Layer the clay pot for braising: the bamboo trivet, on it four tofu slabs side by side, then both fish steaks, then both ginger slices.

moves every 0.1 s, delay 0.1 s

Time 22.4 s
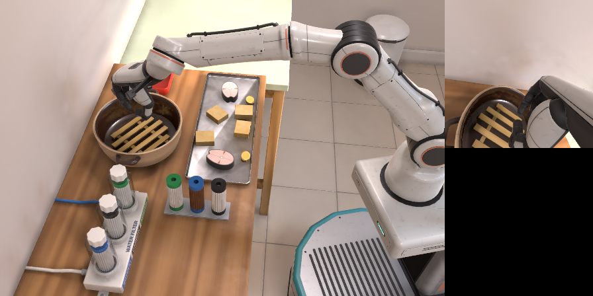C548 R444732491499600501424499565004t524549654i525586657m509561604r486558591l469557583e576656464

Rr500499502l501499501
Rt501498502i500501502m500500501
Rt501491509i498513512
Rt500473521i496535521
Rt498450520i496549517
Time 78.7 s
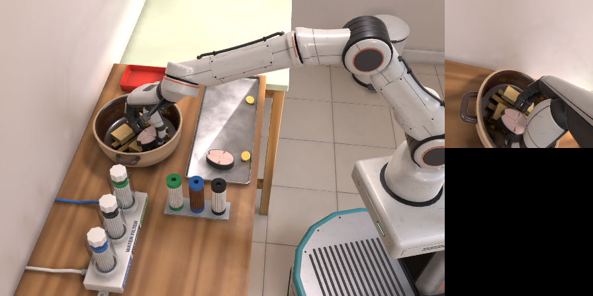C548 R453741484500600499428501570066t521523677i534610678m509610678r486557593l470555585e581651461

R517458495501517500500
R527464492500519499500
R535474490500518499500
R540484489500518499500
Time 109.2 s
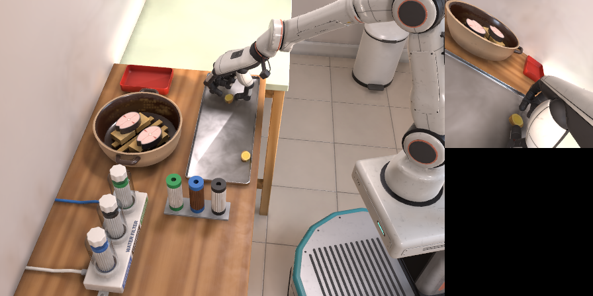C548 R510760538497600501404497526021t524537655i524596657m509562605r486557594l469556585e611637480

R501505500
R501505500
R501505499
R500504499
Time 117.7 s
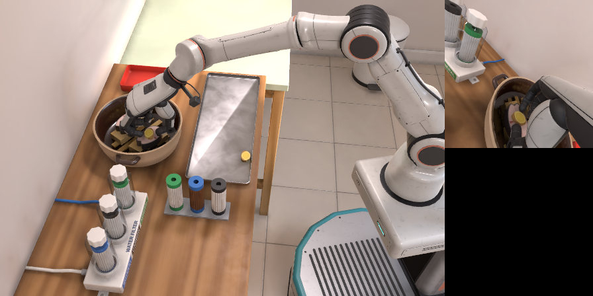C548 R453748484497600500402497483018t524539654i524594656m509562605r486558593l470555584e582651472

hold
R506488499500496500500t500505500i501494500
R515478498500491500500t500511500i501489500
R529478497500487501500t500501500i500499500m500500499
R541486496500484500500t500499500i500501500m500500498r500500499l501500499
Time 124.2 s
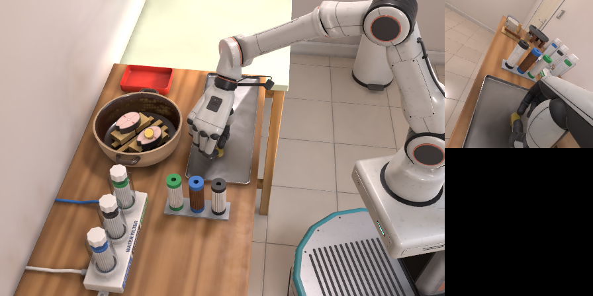C548 R501758479499600497446497416005t524547655i525585657m509562605r486557594l469555585e598642476

R502492500500518501500i499510500
R502493499500517501500t499495500
R501493499500517501500t500499499i500501500
R501493500501517501500
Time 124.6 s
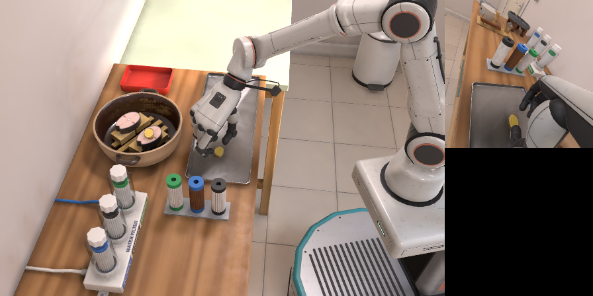C548 R501755479498600497426497433022t524536655i524597657m509562605r486557594l469555585e606638472

R501493500501517501500
R501493499500517501500
R501493499500517500500
R501493499501517500500
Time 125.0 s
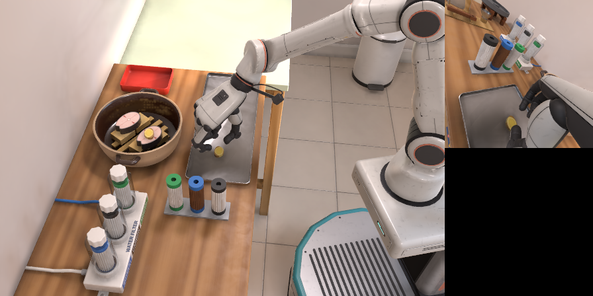C548 R501753479497600498410497456022t524536655i524597656m509562605r486557594l469555585e613634468

R501493499501516501500
R501494500501517501500
R501496501501517500500
R502498500500517500500
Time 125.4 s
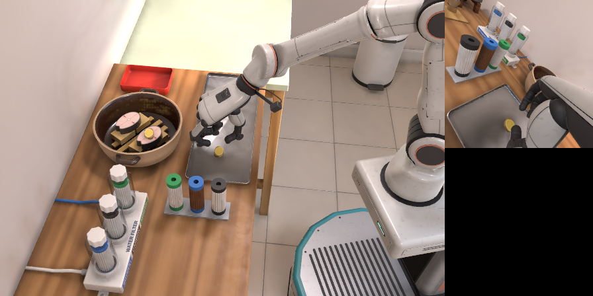C548 R502751480497600499402497481022t524536655i524597656m509562605r486557594l469555585e619633464

R501501500500516500500
R501504499501515500500
R500506500501514500500
R501506499501512500500
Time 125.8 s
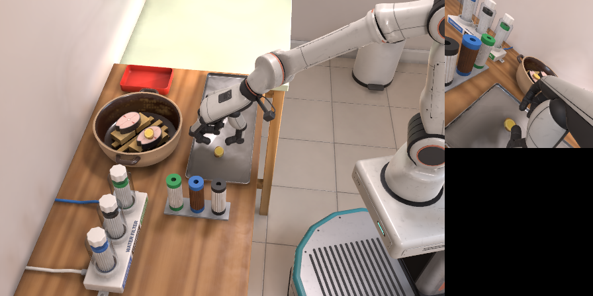C548 R502752480497600500400497505022t524536655i524597656m509562605r486557594l469555585e621632462

R500506500500509501500
R500503500500505501500
R501501500
hold
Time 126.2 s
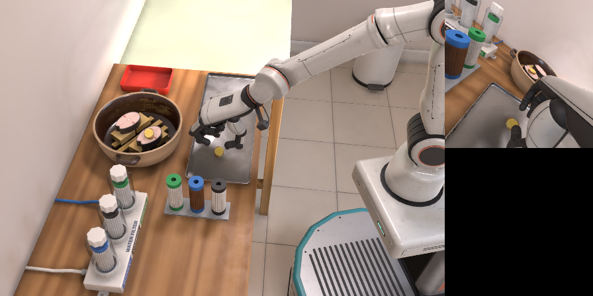C548 R502754480497600500401497516022t524536655i524597656m509562605r486557594l469555585e621632462

hold
R501500500
R502502501
R502503501
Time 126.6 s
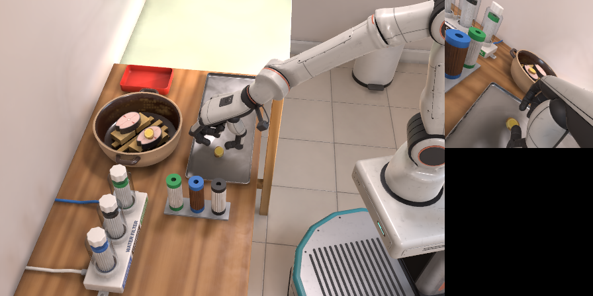C548 R502754480497600501401497516022t524536655i524597656m509562605r486557594l469555585e621632462

R502504501500499500500
R502504501
R502504501500499500500
R501504501
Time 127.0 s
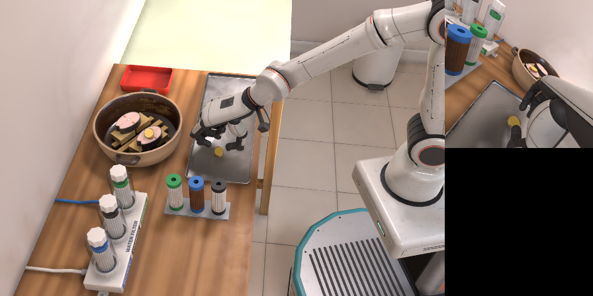C548 R503756480497600501401497515022t524536655i524597656m509562605r486557594l469555585e620632462

R501505501
R501505501
R501505500
R501505500
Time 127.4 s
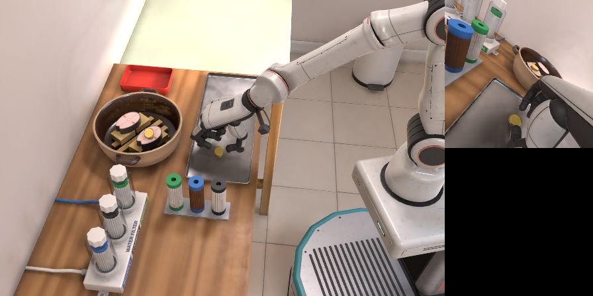C548 R503759480497600501401497515022t524536655i524597656m509562605r486557594l469555585e619633462

R501504500
R501504500
R501504500
R500504500
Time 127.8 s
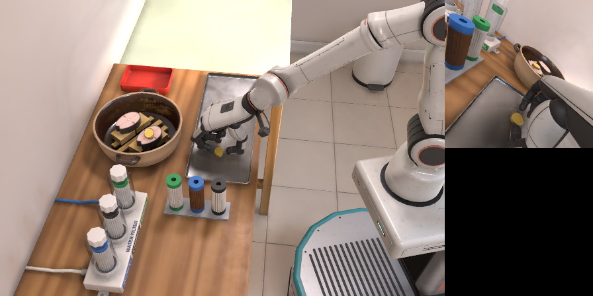C548 R503761480497600501401497515022t524536655i524597656m509562605r486557594l469555585e617633463

R500504500
R501505500
R501499500
hold
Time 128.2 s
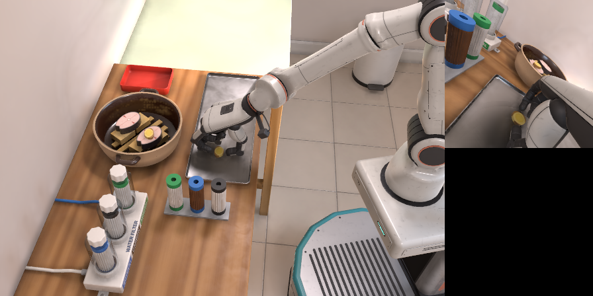C548 R503762480497600500401497515022t524536654i524597656m509562605r486557594l469555585e617633463

hold
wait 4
Rt500504500i500498500
Rt501509500i501492500
Rt500512500i501488500
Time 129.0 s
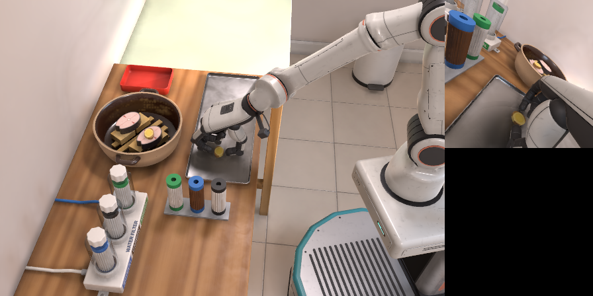C548 R503762480497600501401497515016t524540654i524594656m509562605r486557594l469555585e617633463

Rt500509500i501490500
Ri501495500
Rt500495499i500498499r500500499l501500499
Rt500497499i500496499m500500497r500500496l501501497
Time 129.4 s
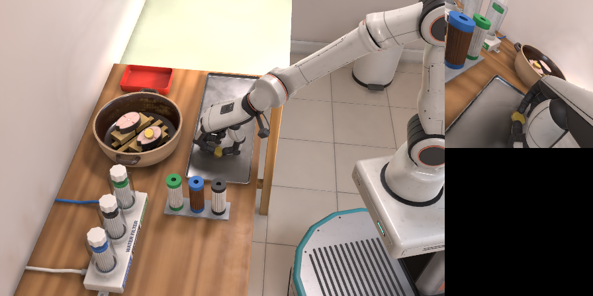C548 R503761480497600501401497515008t524545655i525588657m509562605r486557594l470555585e617633463

Ri501495499m500500495l501500496
Rt501502500r500500496l500500496
Ri501496499m500500496r500501497l500501497
Rt500503499r500501497
